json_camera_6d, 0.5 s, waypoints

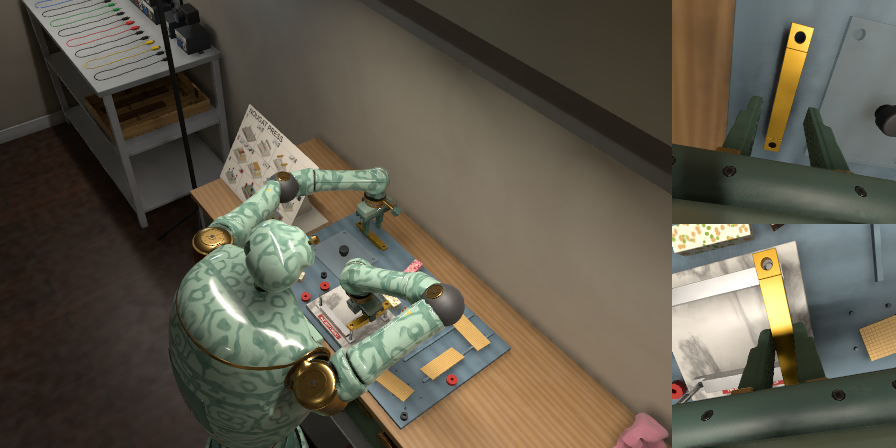R 91 251 1694, 19 57 80, 59 58 -55, 19. L 119 13 1996, -2 70 71, -80 41 -43, 42. Base. Camera 2354, 2 -70 -71
{"right": {"position": [0.091, 0.251, 1.694], "rotation": [0.784, -0.577, 0.230, 0.593, 0.584, -0.555], "gripper": 0.019}, "left": {"position": [0.119, 0.013, 1.996], "rotation": [0.594, 0.583, -0.554, -0.804, 0.412, -0.428], "gripper": 0.042}, "base": [0.000, 0.000, 0.000]}

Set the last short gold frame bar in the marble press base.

{"right": {"position": [0.091, 0.254, 1.698], "rotation": [0.783, -0.577, 0.231, 0.593, 0.584, -0.554], "gripper": 0.011}, "left": {"position": [0.119, 0.028, 2.010], "rotation": [0.594, 0.583, -0.554, -0.804, 0.412, -0.428], "gripper": 0.042}, "base": [0.000, 0.000, 0.000]}
